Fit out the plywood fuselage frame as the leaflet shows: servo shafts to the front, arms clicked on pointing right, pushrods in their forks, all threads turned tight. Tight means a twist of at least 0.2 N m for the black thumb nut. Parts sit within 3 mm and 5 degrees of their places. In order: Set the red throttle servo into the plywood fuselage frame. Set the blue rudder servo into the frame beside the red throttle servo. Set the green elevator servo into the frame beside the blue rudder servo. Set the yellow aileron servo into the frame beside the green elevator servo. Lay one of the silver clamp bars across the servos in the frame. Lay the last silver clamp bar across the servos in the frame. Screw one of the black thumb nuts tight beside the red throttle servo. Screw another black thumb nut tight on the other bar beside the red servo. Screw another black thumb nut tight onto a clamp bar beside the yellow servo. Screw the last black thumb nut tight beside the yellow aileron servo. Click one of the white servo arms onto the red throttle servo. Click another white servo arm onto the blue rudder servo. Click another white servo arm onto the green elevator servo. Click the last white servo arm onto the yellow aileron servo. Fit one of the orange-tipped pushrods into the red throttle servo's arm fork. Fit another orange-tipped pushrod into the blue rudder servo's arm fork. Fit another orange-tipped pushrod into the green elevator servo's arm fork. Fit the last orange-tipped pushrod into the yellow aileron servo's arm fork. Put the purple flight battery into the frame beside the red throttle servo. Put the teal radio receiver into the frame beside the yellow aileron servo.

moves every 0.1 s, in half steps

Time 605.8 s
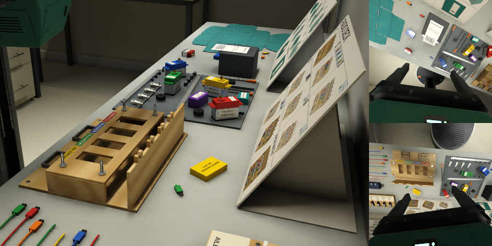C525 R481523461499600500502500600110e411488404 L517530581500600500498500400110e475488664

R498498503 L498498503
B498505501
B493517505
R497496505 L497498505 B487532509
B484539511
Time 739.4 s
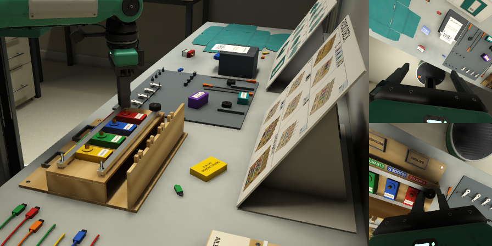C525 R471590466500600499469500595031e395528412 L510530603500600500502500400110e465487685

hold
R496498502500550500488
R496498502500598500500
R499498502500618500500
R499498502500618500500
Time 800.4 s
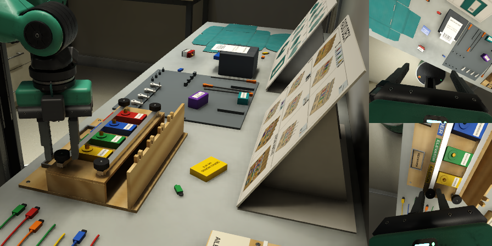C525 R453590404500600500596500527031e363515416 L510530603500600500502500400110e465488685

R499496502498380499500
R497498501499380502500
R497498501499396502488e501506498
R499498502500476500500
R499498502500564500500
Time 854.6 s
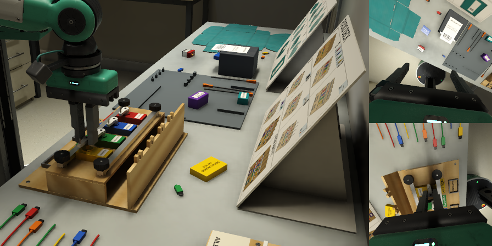C525 R461587413500600500404500528014e370514414 L510530603500600500502500400110e464488685

R496506502
R499506502
R499504502
R499504502
hold
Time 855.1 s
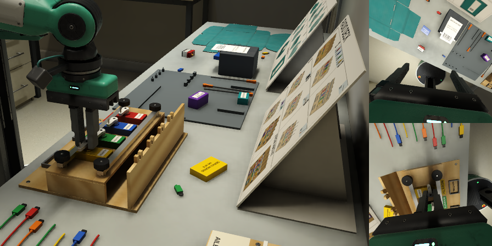C525 R461589413500600500404500528014e371514414 L510530603500600500502500400110e464488685

hold
hold
R497502501
R497508501
R497512501
R499518502e511512497
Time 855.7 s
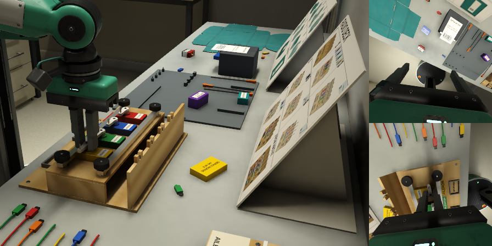C525 R461589413500600499404500528014e371514414 L509530604500600500502500400110e464488685

R499524502
R499528502
R499530502
R497532501
R497532501
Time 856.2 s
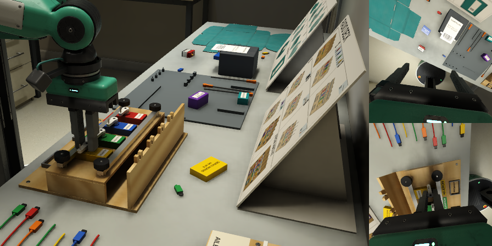C525 R461590413500600499404501528014e371515414 L509530604500600499501499400110e465488684

hold
hold
R499522502
R499514502
R499506502
R499498502
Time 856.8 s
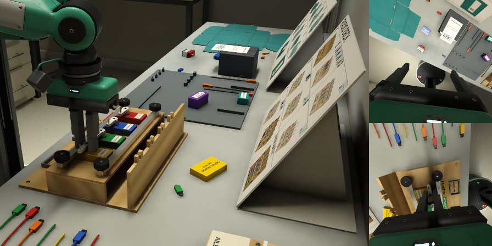C525 R461590413500600499404500528014e371515414 L510530604500600500502500400110e465488684

R497494501
R499492502
hold
hold
R499492502500500500510
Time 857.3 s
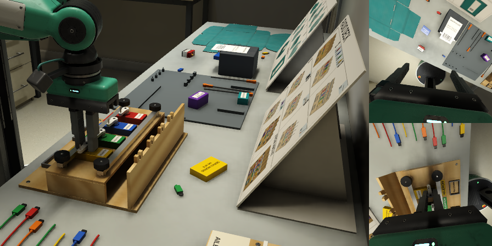C525 R461590413500600500404500528014e371515414 L510530603500600500502500400110e464488685

hold
hold
hold
R497490501
R497476501
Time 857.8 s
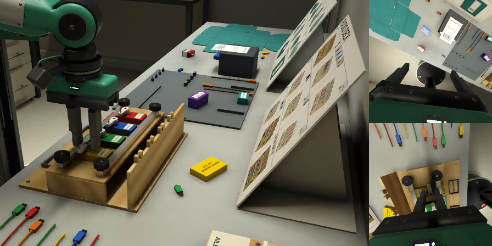C525 R461588413499600500404499528024e371515414 L510530603500600500502500400110e464488685

R502466508500496500500
R512464522500492500500
R529468544500484500500
R548476567500474500500
R565482589500464500500
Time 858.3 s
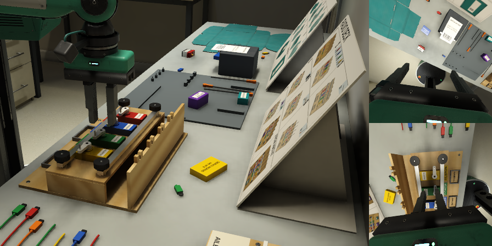C525 R469581423499600500401499513024e376518413 L510530603500600500502500400110e464488685

R575486603500458500500
R580490610500456500491
R582492612498456499500
R583494610498456499500
R584496608500456500500e628556525
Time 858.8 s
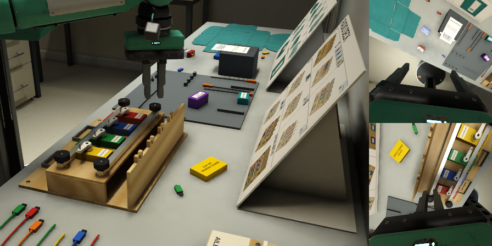C525 R491579451499600499404499474015e404533414 L510530603500600500502500400110e464488685

R585500609500456500500e631546536
R585500609501454498500
R583504610501454498500
R584506608498456499500
R584508608498456499500
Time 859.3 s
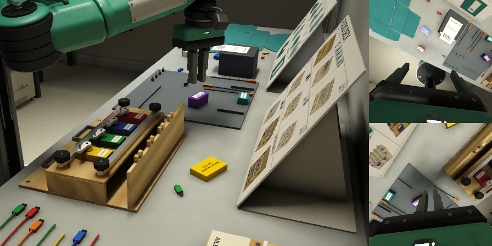C525 R514581480499600499422499437015e436543426 L510530603500600500502500400110e464488685

R584510608499456497500
R582512607501456498500
R581516609501456498500
R579522608499456497500
R579530605499458497500
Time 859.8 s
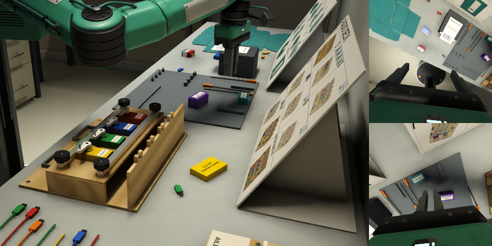C525 R536586508500600499454499411015e462548449 L510530604500600500502500400110e464488685

R572536594499462497500
R558542578499466497500
R538542552499476497500
R519536526
R506526506
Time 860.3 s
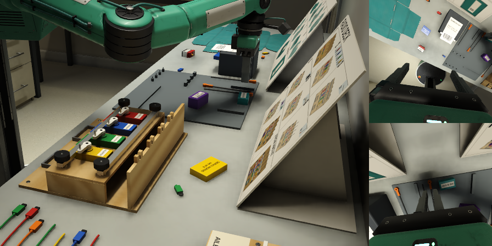C525 R547596523501600498473499404015e474550467 L510530604500600500502500400110e464487685

hold
R498502499
hold
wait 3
R498498499
R497498498
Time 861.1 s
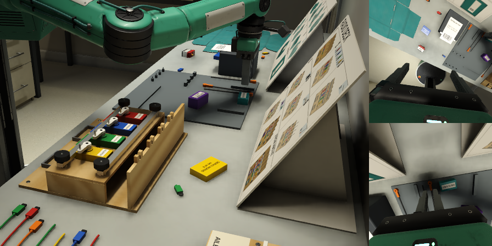C525 R547597523501600499473499404015e473551467 L510530604500600500502500400110e464488685

hold
hold
hold
R499506502
R499514502501500503500
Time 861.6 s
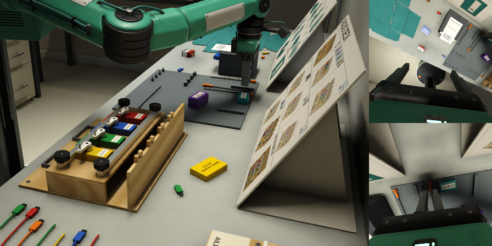C525 R547598523501600499473499404015e473551467 L510530604500600500502500400110e464488685

R500524500
R500530500500500500500
R497526501
R496518500
R498510499
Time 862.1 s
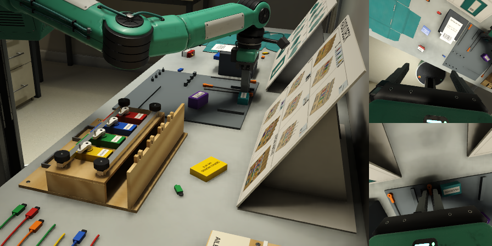C525 R547605522500600499473499404015e473554467 L510530604500600500502500400110e464488685

R498506499
hold
hold
R499498502500500500485
hold
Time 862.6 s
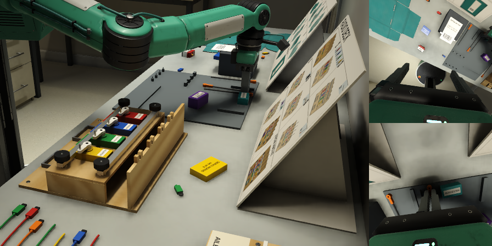C525 R547605523500600499473499404006e473555467 L510530604500600500502500400110e464488685

hold
R498498499
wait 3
R497484498
R493468496500494500500
R482448484500480500500
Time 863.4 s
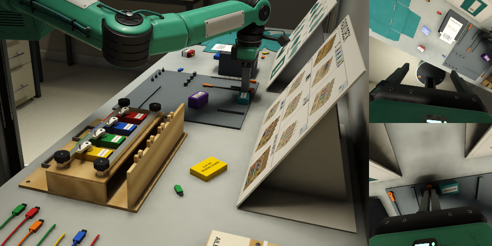C525 R547601522500600499476499403006e473553467 L510530604499600500502500400110e464488685

R467438470500462500500
R448436447500438500500
R432440427500416500500
R419450415499400502500
R415460410499394502500
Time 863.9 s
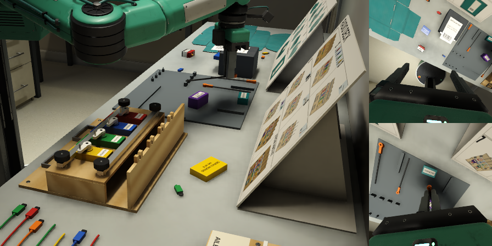C525 R531587505501600499544499410006e462546448 L510530603500600500501500400110e464488685

R411468408499392502500
R410474409499392502500
R410480409499390502500
R410484409499390502500
R409488408499390502500
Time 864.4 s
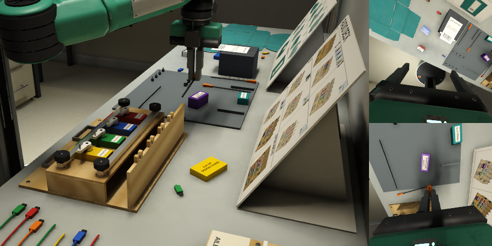C525 R508581481501600500599499487006e438540427 L510530603499600500502500400110e464488685

R409490408497390501500
R410494409497390501500
R412496410498390503500
R417500414498394503500
R424502418497402501500
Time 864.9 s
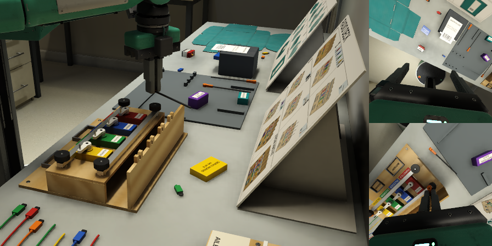C525 R485580457500600500566500575006e407532414 L510530603500600500502500400110e464488685

R434506431498416499500
R448508447499434502500
R465510465499456502500
R481510481500474500500
R490506494498488499500
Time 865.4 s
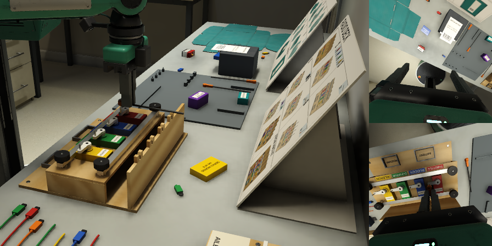C525 R476583446500600500527500596006e390526412 L510530603500600500502500400110e464488685

hold
R497498501
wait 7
R500498504
hold
hold
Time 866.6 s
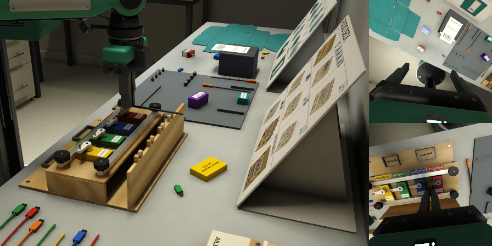C525 R476583446501600499527501596006e389526412 L510530603500600500502500400110e464488685

hold
R498502503
R498506503502500501500
R498508503
R499506502
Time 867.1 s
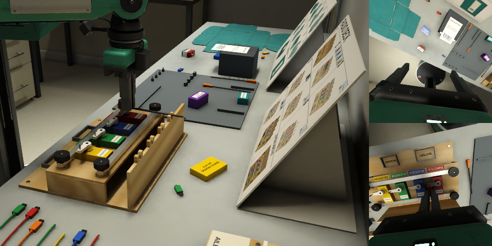C525 R476585446500600500527500596006e390526412 L510530603500600500502500400110e464488685

R497504501
R497502501
hold
hold
R499498502
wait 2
R499502502
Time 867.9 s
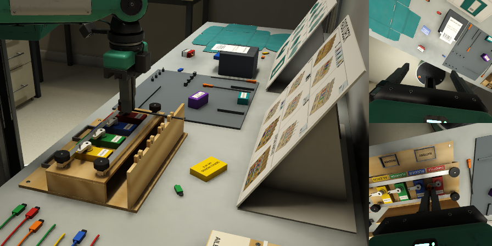C525 R476586446500600500527500596006e390526412 L510530603500600500502500400110e464488685

R499506502
R499506502
R497504501
hold
R497500501499500502511
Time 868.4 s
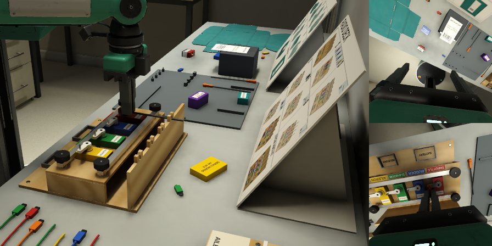C525 R476587446501600500527500596006e389526412 L509530603500600500502500400110e464488685

hold
hold
hold
hold
hold
R500484504
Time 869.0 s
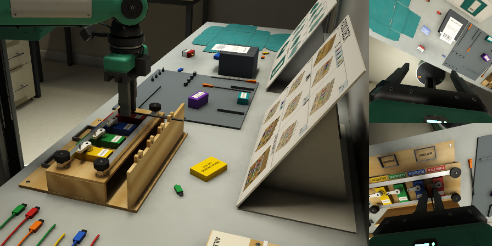C525 R476587446500600499527501596017e390526412 L510530603500600500502500400110e464488685

R503472511
R513468532
R525472558
R544476588
R555482609500500500503e614532517
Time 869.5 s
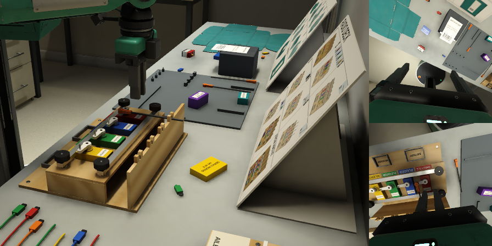C525 R481581457500600499527501596017e401530413 L509530603500600500502500400110e464488685

R561488618
R564490622500500500500
R562498621
R562502621
R565506620500500500500
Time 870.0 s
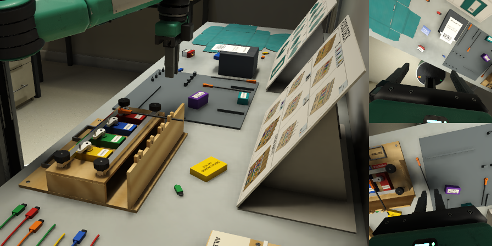C525 R498580488499600499527501596020e434539424 L510530603500600500502500400110e464488684

R565508620501500503500
R565514620
R563518619e600514590
R560526617
R557534613
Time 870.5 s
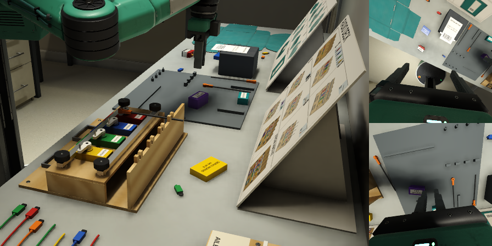C525 R516585519497600499527501596020e462544447 L510530604500600500502500400110e464487685

R546546592
R536550571
R520546540
R508534517
R501516503
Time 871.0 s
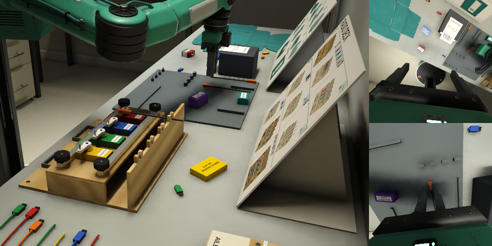C525 R524596535497600499527501596020e471549461 L510530604500600500502500400110e464487685

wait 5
R498498499
hold
hold
hold
R497506501
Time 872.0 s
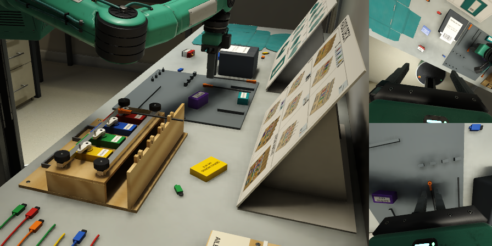C525 R524597535498600500527501596020e471550461 L510530604500600500502500400110e464487685

R497516501
R498526499
R498530499
R497526501
R499518502
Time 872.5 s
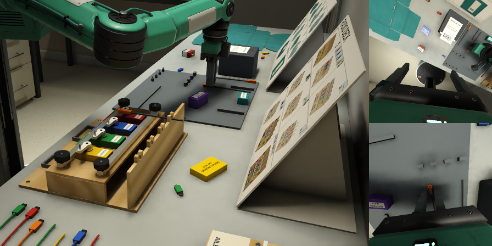C525 R524604535498600500527501596020e470552461 L510530604500600500502500400110e464487685

R499510502
R498506499
hold
hold
R499498502500500500480
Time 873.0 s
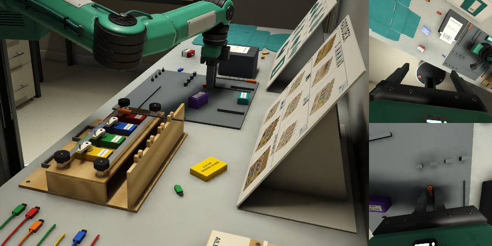C525 R524606535498600500527501596020e470553461 L510530604500600500502500400110e464487685

hold
hold
hold
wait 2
R497482498
R493466493
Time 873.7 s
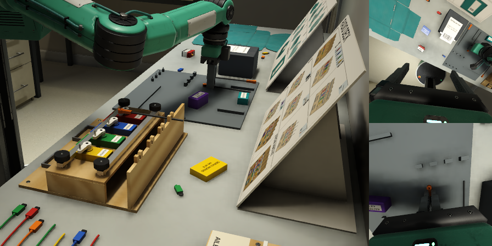C525 R524605535498600499527501596006e470553461 L510530604500600500502500400110e464487685

R485446474
R474436451
R461434422
R451442401500500500500
R442452389
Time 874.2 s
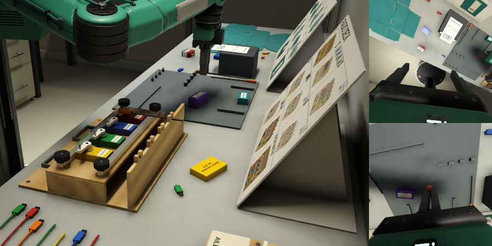C525 R516590520498600500527501596006e461546447 L510530604499600499501499400110e464487685

R438462387
R438472384
R438476384
R436480383
R435484385498502499500
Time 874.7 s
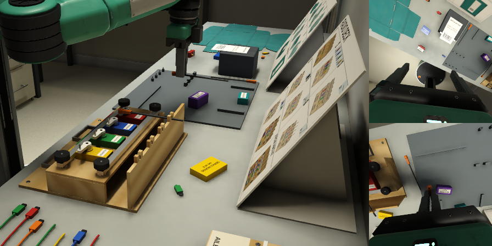C525 R501582489499600500527500596006e436539425 L510530603499600500502500400110e464488685

R438488384
R438490384
R438494384
R436496383
R439498385
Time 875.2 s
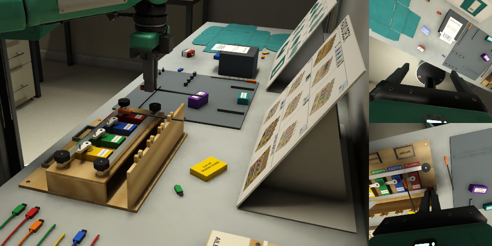C525 R484580458499600500528501596006e404531414 L510530603500600500502500400110e464488685

R443502387
R449506400
R456508419
R470510446
R484512469
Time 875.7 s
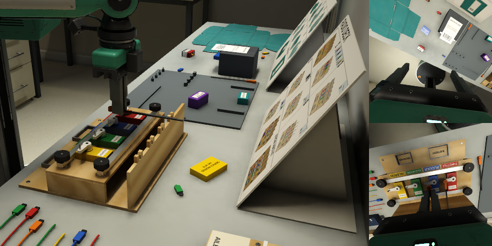C525 R472582435499600500528500596006e383523412 L509530603500600500502500400110e464488685

R492506486
R497500498
hold
hold
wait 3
R500498504
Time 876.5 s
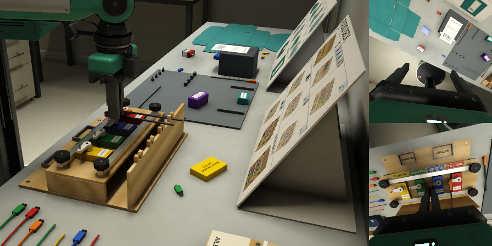C525 R471584433499600499528501596006e382522412 L510530603500600500502500400110e464488685

hold
hold
hold
R499502502
R498506503
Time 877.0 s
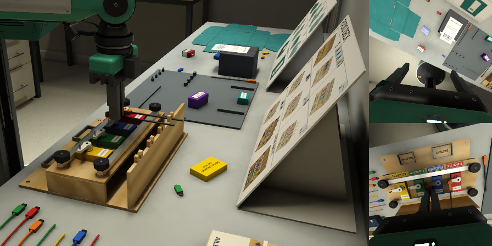C525 R472584433499600499528501596006e382523412 L510530603500600500502500400110e464488685

R498506503
R497504501
R497504501
R499504502
hold
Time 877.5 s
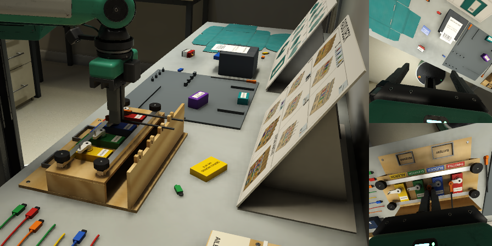C525 R472586433499600499528501596006e382523412 L510530603500600500502500400110e464488685

hold
hold
R497502501
R497506501
R497506501
R498502503
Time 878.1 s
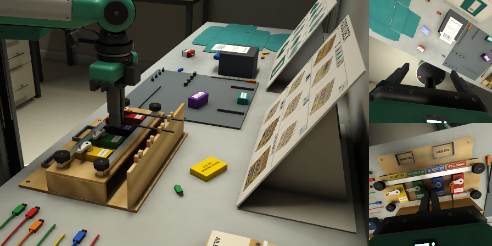C525 R472588433499600499528501596006e382523412 L510530603500600500502500400110e464488685

R498500503
R499498502500500500511
hold
hold
hold
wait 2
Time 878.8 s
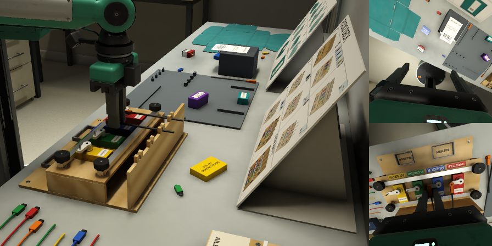C525 R472588433499600500528501596017e382523412 L510530603500600500502500400110e464488685

R498484503
R500472507
R513468525
R528472546
R548478574498500499500
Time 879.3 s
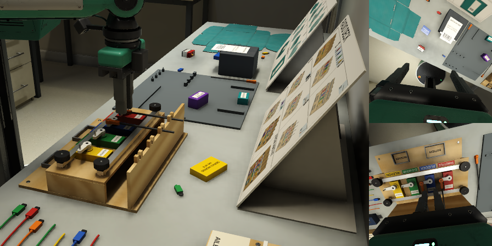C525 R476582439499600499528501596017e386524412 L509530603500600500502500400110e464488685

R562482594
R569486609e618542511
R573488613501500498503e626534521
R576492613e625534530
R577494611e631534543
